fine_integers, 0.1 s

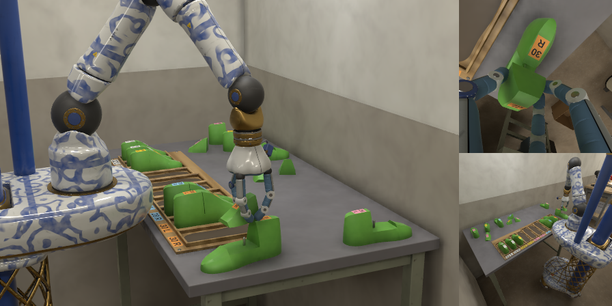R 369 -278 963, 1 -5 -100, 18 -98 5, 36, tips 0 -48 148, 10 11 149, -9 12 148. Base. Camera -112 -1463 1456, 33 90 -27, 94 -35 -2
36923,-27787,96312,30779,2726,55,3596,0,-4785,14773,998,1122,14856,-948,1173,14819,0,0,0

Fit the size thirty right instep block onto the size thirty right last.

36852,-27675,95292,30708,2586,5,2101,0,-2479,14296,535,-338,14345,-394,-289,14249,-2,14,1
